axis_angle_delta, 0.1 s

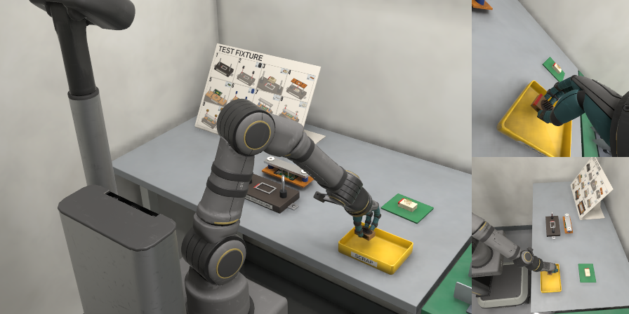R 467 -127 56, 4 -1 -100, 99 -13 4, 21, tips 13 22 104, 20 55 105, 5 55 105. Base. Camera -611 -636 952, 66 56 -50, 62 -78 -5

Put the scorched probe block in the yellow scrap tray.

position: 0.0 0.0 -0.2; gripper: 0.6; thumb: 0.2 1.8 -0.5; index: -0.1 -1.0 -0.3; middle: 0.0 -0.8 -0.3
